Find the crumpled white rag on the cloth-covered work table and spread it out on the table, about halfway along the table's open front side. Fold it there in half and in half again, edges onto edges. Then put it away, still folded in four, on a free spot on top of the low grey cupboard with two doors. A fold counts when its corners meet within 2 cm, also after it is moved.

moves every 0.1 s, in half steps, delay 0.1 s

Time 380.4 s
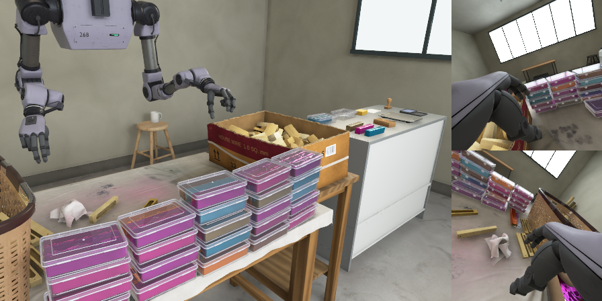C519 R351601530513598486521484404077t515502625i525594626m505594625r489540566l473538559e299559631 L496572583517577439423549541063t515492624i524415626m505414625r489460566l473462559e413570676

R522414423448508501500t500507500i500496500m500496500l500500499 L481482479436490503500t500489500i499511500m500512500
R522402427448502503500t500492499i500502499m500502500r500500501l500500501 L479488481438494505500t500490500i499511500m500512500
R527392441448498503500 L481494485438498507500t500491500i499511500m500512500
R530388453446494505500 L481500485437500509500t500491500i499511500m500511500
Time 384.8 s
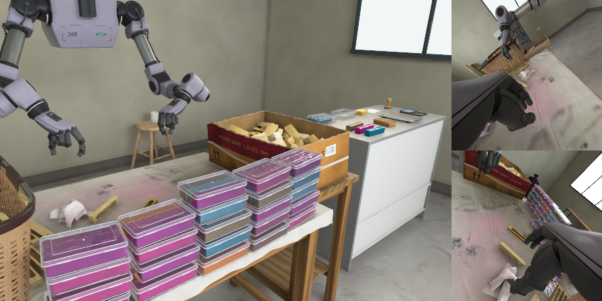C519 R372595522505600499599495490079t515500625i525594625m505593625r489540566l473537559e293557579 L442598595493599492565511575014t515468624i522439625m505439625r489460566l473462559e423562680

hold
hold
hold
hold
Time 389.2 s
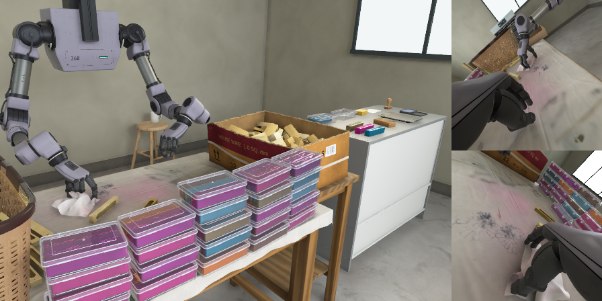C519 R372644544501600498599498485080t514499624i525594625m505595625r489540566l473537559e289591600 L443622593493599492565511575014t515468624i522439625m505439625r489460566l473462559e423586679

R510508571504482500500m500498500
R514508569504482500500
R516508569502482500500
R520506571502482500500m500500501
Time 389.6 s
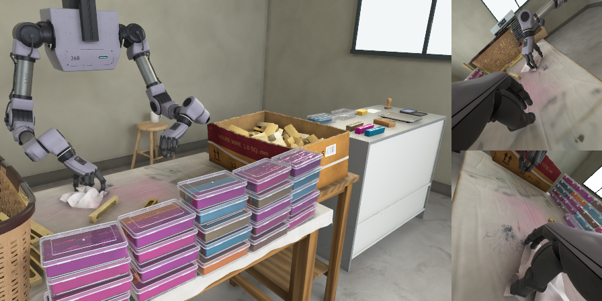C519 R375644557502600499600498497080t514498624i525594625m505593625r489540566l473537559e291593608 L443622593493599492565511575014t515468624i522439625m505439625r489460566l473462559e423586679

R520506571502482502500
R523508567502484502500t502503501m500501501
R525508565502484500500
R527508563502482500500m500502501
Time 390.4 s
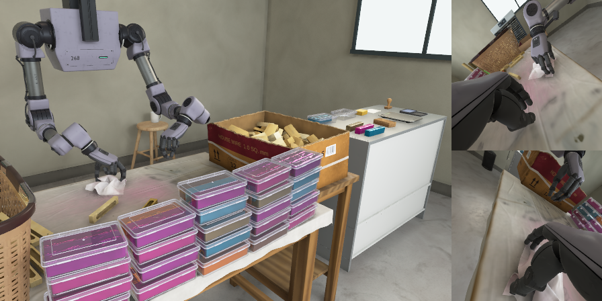C519 R388644582502600499598498522078t516500624i525594625m505592625r489540566l473537559e304595625 L443622593493599492565511575014t515468624i522439625m505439625r489460566l473462559e423587679

R529508558502484502500
R518508539502488502500m500504500
R505508518
Rt500501500
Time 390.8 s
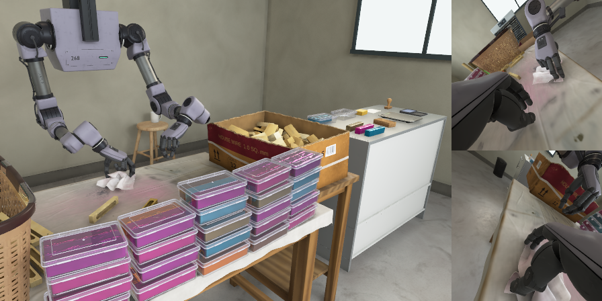C519 R392644589502600499596498529078t516501624i525594625m505594625r489540566l473537559e309595631 L443622594493599492565511575014t515468624i522439625m505439625r489460566l473462559e423587679

Rt500501501m500503501
R498504502t500504500i500497500m500499500
R494482494t500507500i499494500m500495500 L498500500
R491460482502498500500t500510500i499491500m500491500 L496502498
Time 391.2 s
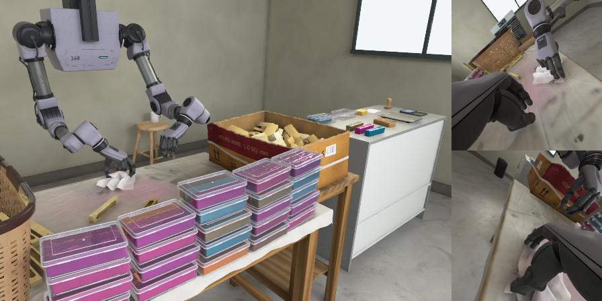C519 R392643589501600500596499529073t516504624i525591625m505593625r489540566l473537559e309595630 L443622594493599492565511575014t515468624i522439625m505439625r489460566l473462559e423587679

R486450455502494498500t499510500i499490500m500488500 L492502492
R481458433502492498500t499511500i499489500m500488500 L489504487
R474468415500490498500t500510500i499489500m500488500 L485506483
R473476406502490496500t500509500i499489500m500489500 L485506483
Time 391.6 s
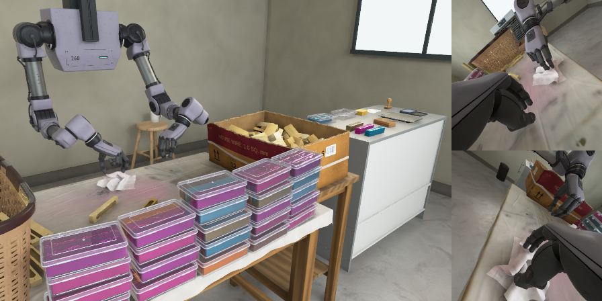C519 R388634577503600501594497534047t515517624i523578625m505579625r489540566l473537559e305595616 L441623591493599492565511575014t515468624i522439625m505439625r489460566l473462559e421587677

R471478400502488496500t500509500i499489500m500489500 L485506483502500498500
R471480400502488496500t500509500i499489500m500489500 L485506481
R471480396500488496500t500510500i499490500m500489500 L483508481
R469482398500490498500t500504500i500495500m500495500 L483508483
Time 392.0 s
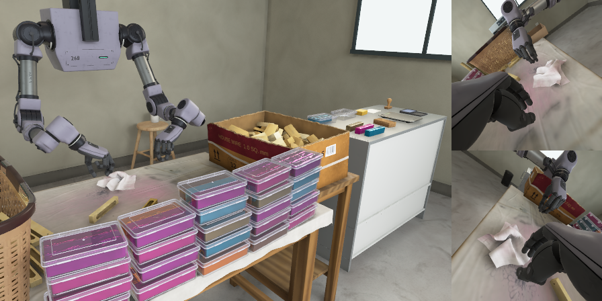C519 R382629556506600503590493542023t515527625i522565625m505565625r489540566l473537559e302590595 L438624588494600493565509575014t515468624i522439625m505439625r489460566l473462559e419587674

R469482398500490498500t500504500i500497500m500496500 L483508483
R473482406502490496500t500506498i500497499m500497499 L485506483
R483488439t502519494i499490497m500491496r500500497l500500498 L491504490
Rt500501500i500499500m500499500r500500501l500500501
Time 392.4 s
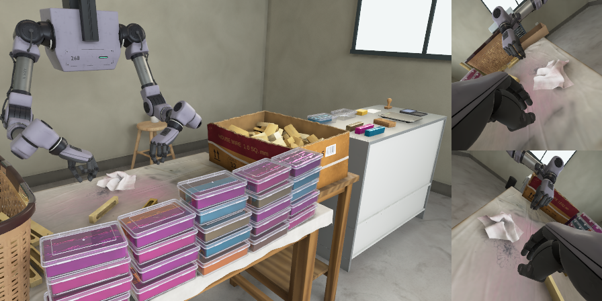C519 R376625537508600505587491548008t515536623i522559624m505559624r489540566l473537559e302583580 L434625584494600492565510575014t515468624i522439625m505439625r489460566l473462559e416587671

Rt500504499i500498499m500498499r500500499l500500499
Rt499491503i500505502m500505502r500500502l500500501
R500500500
Rr500500501
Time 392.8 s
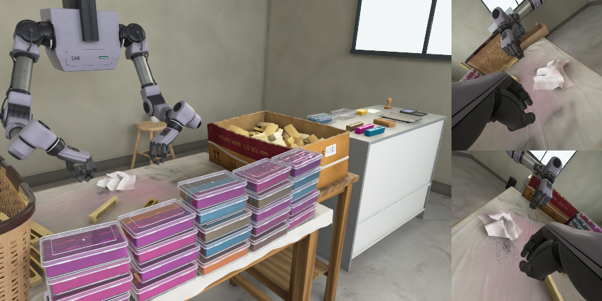C519 R376626537508600504587491548011t515534624i522560625m505560625r489540566l473537559e302583580 L435626585494600493565509575014t515468624i522439625m505439625r489460566l473462559e416587671

R500500498500498500500 L500500498
L500500498
hold
hold
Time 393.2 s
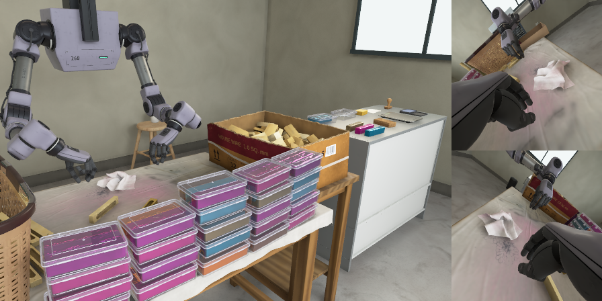C519 R376626537508600504587491549014t515532624i522561626m505561625r489540566l473537559e302583579 L435625584494600493565509575014t515468624i522439625m505439625r489460566l473462559e416587671

hold
R496508542504492494500 L481508485496504504500
R494516584509482490500 L462514468491508510500
R489522606511478489500 L450518463489512511500
R491520606511478487500 L452518461489512511500
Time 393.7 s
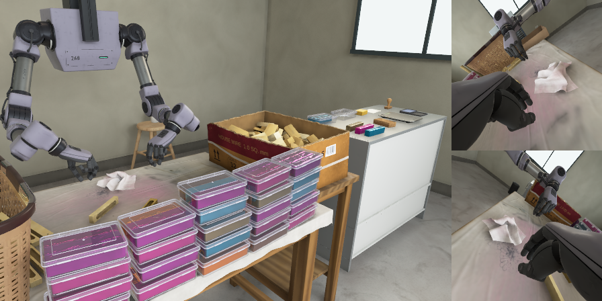C519 R376628548512599509582486555014t515532624i522561626m505561625r489540566l473537559e299587587 L429627580489599489568515572014t515468624i522439625m505439625r489460566l473462559e413587667

R491518602511480487500 L456518460487510511500
R493520600511480489500 L454518462487510511500
R497524594511480489500 L456522464490510509500
R506528586511482489500 L458528466491508510500
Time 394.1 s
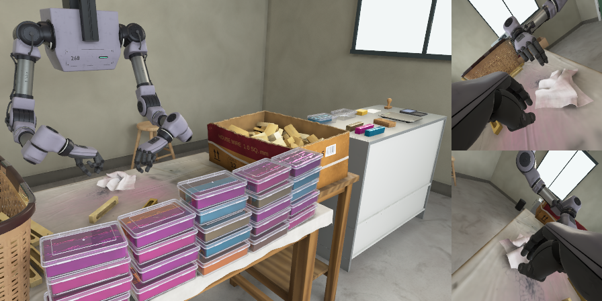C519 R374632571518597518571474565014t515532624i522561626m505561625r489540566l473537559e297592601 L419631572480596482572527565014t515468624i522439625m505439625r489460566l473462559e410585660

R514534575509484490500 L464534468492506508500
R519538563506488494500 L467540472494506506500
R524544541504492496500 L477546481496504504500
R525544521 L487546487
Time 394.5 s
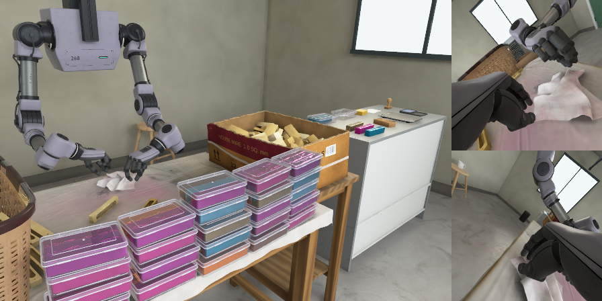C519 R378639586522594525562467571014t515532624i522561626m505561625r489540566l473537559e301594609 L411639565474594479573534559014t515468624i522439625m505439625r489460566l473462559e410582654

R516528507 L496528494
R504514500 L504512500
R492510496 L516510507500496500500
R488508493t498493502 L530508508500494500500t498506502
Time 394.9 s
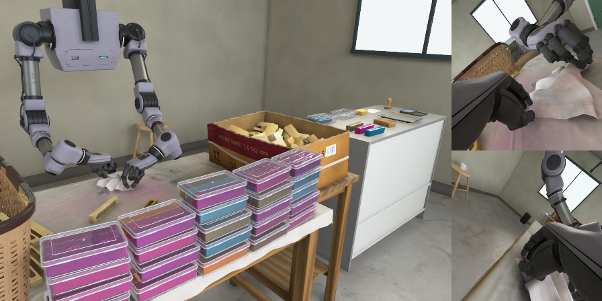C519 R380643587523594526561466571008t516538623i522561626m505561625r489540566l473537559e303594609 L411643564473594478573535559009t516463623i522439625m505439625r489460566l473462559e411581653

R485506489t498490503 L540506508500492500500t498509503
R483506485t499487504 L542504506500492500500t497512503
R481506485t499486504 L542506506500492498500t497513503
R483506487t499484504 L538506508500492498500t497515503
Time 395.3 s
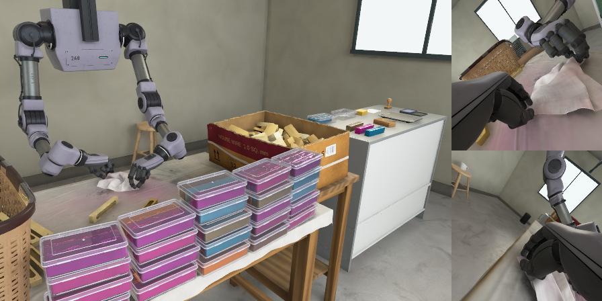C519 R378644585523594526561465571005t516541622i522561626m505561625r489540566l473537559e301594607 L418643564474594476569535563007t516461623i522439625m505439625r489460566l473462559e416580653

R486506491t498482504 L526506507t497516503
R490502493t498481504 L514502507t496517503
R495484488498502504500t498480504 L510484509502498498500t496517503
R497466478496506506500t498480503 L509466516504498496500t496516503
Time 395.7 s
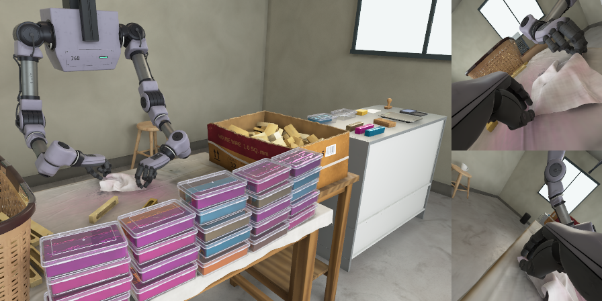C519 R376643583523594526561466571010t515536624i522561626m505561625r489540566l473537559e300593606 L423643565475594476568535565012t515466624i522439625m505439625r489460566l473462559e417580654

R502458456496512506500t499487501 L513456525506498494500t499508501
R507458434494516508500t501505499 L518458531508496492500t502494499
R512464415491520512500t501511498 L526466539510494491500t502490499
R515472407489522513500t501512498 L528472543513494489500t502490499
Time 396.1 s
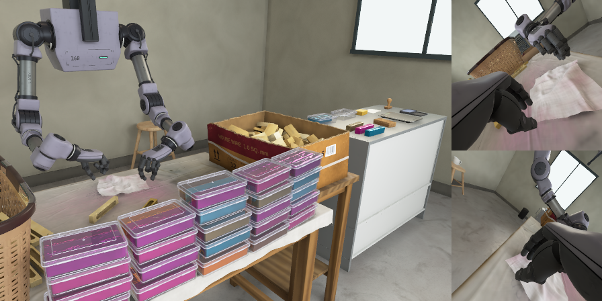C519 R377634572520596520569472566024t514522626i522561626m505561625r489540566l473537559e300591598 L427634570481596480567528568022t514475625i522439625m505439625r489460566l473462559e415585662

R513474401487524513500 L530474548515494489500
R513474401487524513500 L530476548515494489500
R513476397487524515500 L531478550515494489500
R513478407489522513500 L530478546513496489500
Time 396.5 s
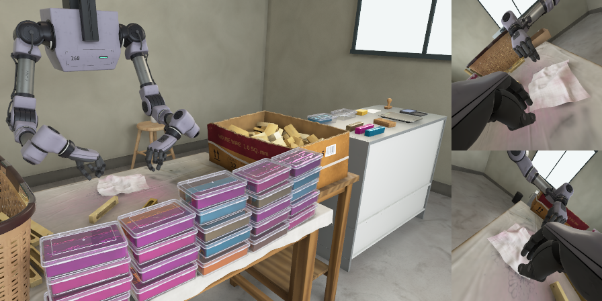C519 R379629551512599509582485555015t515531624i522561626m505561625r489540566l473537559e303586586 L433629581490599489566515574014t515468625i522439625m505439625r489460566l473462559e417587670

R509486442492514508500t500501500 L519486529
R503494480
L498502502502500500500
hold
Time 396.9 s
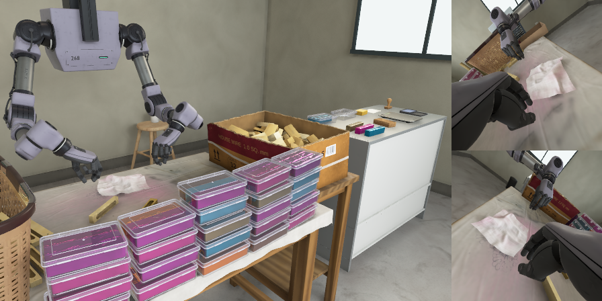C519 R380627540507600504587491548014t515532624i522561626m505561625r489540566l473537559e305584581 L437627586494600493566509575014t515468625i522439625m505439625r489460566l473462559e418587672

R500502500
R500502506 L496500500
R496510538500504502500 L476510509500504500500
R494520572498506502500 L453520520502510498500
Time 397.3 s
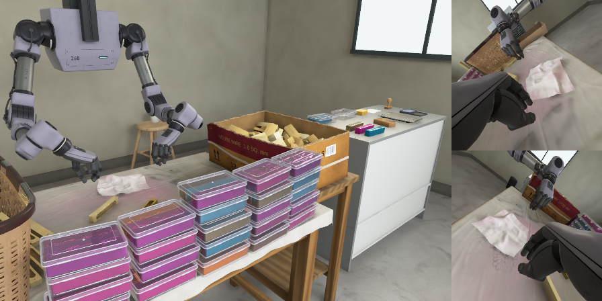C519 R380627541507600504587492548014t515532624i522561626m505561625r489540566l473537559e304585584 L436627586495600493566509575014t515468625i522439625m505439625r489460566l473462559e416588673

R491526594498508502500 L439526527502512498500
R491524594500508504500 L439524525502512498500
R493524590500508504500 L441522521502512498500
R493524588500508502500 L443524519502510498500
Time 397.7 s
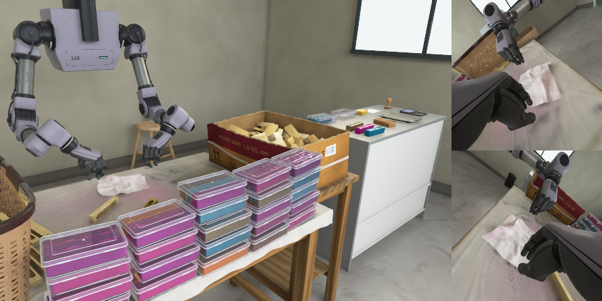C519 R379632560505600502590494543014t515532624i522561626m505561625r489540566l473537559e298592600 L424632591496600495572507569014t515468625i522439625m505439625r489460566l473462559e406591676

R492526580500508502500 L447526519502510498500
R492528570500506502500 L455528518502510498500
R497528550500504502500 L467528512502506498500
R500530536 L478530507502504498500
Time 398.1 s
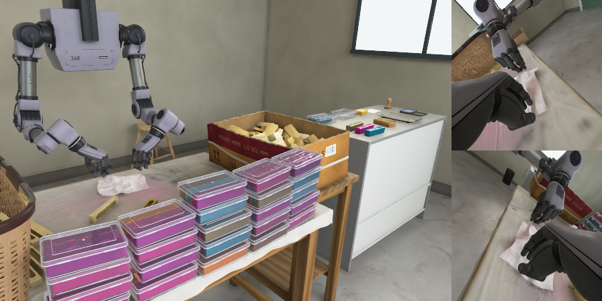C519 R377638576504600502592496538014t515532624i522561626m505561625r489540566l473537559e295594615 L413637595497600497577504564014t515468625i522439625m505439625r489460566l473462559e398593679

R499534520 L486534503
R498534508 L494534502
R500520500498500500500 L498520502
L500508506
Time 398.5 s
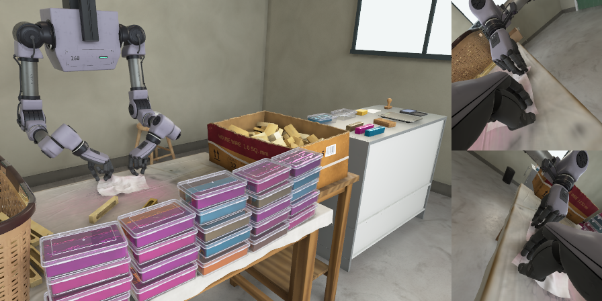C519 R377643579503600502592496538014t515532624i522561626m505561625r489540566l473537559e295595618 L411643596498600497578504563014t516468625i522439625m505439625r489460566l473462559e396593679

R498510500500494500500 L497508516500492500500
R498508500502486500500 L495508526500484502500
R498508500500480500500t498500500 L492508534500480502500
R498508500500480500500 L490508536500478500500
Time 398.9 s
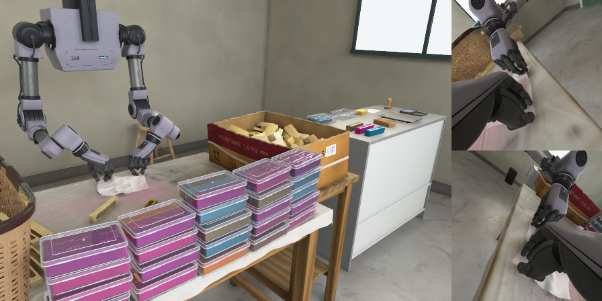C519 R377644579503600502590497543013t517533624i522561626m505561625r489540566l473537559e297595616 L410644599498600497573504568011t514465624i522439625m505439625r489460566l473462559e394595685

R496508500500480500500t497498501 L490508536500478500500t502504501
R496508498500482500500t497498501 L490506534502480502500t502505501
R496508500500488500500t496497501 L495506526502488502500t502506501
R496504498t496496501 L497504514t502507501
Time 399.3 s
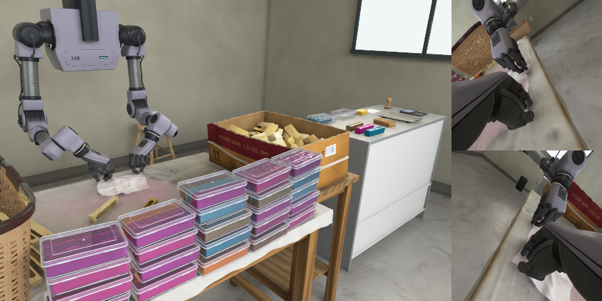C519 R377644579503600502584497555011t516535624i522561626m505561625r489540566l473537559e299595614 L409644605498600497562504578010t515464623i522439625m505439625r489460566l473462559e390595693

R498488494 L504486504t502507501
R503468486t498495501i500500499 L512466497t501507502
R512456467500502498500t500498500 L533456484498500500500t500501501
R521458447502504496500t502500500 L551460473498502502500t499498500
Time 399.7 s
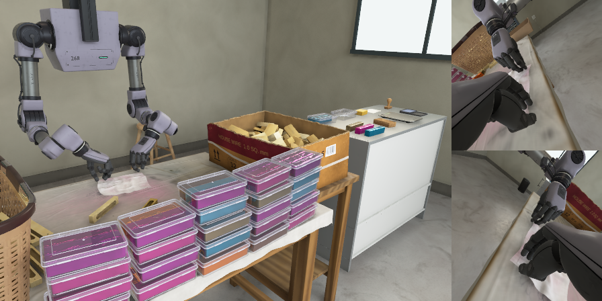C519 R377640577503600502583497556015t513531625i522561625m505561625r489540566l473537559e299594610 L410639605498600497562504579017t516471625i522439625m505439625r489460566l473462559e393595692

R527468433502504496500t502501499 L566466463498504502500
R528474425502506498500i500500501 L574472460498504502500t499498499
R528476421502506498500t501501500 L578476460498504502500
R530476419502506496500 L580478458496504502500
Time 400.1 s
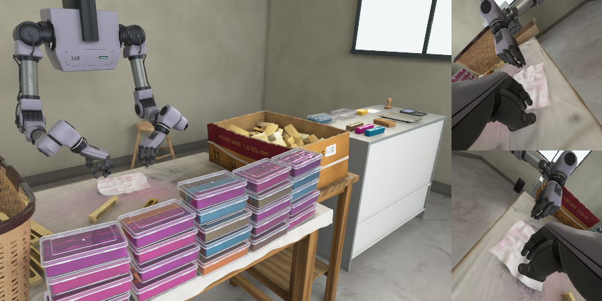C519 R382633563505600503585494552015t515532624i522562625m505561625r489540566l473537559e305591597 L425633597496600495564506577015t515468624i522439625m505439625r489460566l473462559e408592683

R530478417500506496500 L582478456496502502500
R528480423500506496500 L576480460496502502500
R518488453500504498500 L547486476498502502500
R507496482
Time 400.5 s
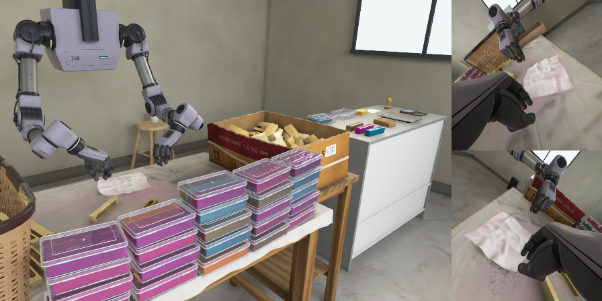C519 R389628546508600504587491549014t515532625i522561626m505561625r489540566l473537559e311585585 L441628588494600493565509575014t515468624i522439625m505439625r489460566l473462559e421586674

R498502502 L498502502
R496502504
hold
hold
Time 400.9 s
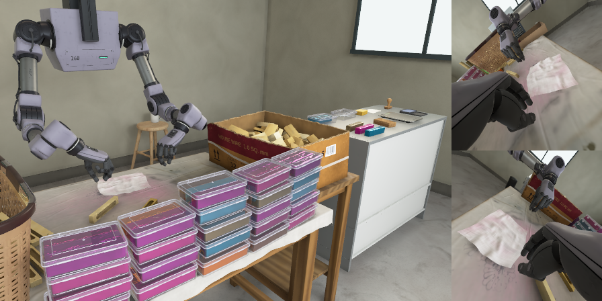C519 R389628546508600504587491548014t515532625i522561626m505561625r489540566l473537559e311585585 L441628588494600493565509575014t515468624i522439625m505439625r489460566l473462559e421586673

R494512534500504502500 L464512496502504498500
R489522568498508504500 L426524492504508496500
R484530583498508506500 L406530493504508496500
R486528577498508504500 L412528493504508496500
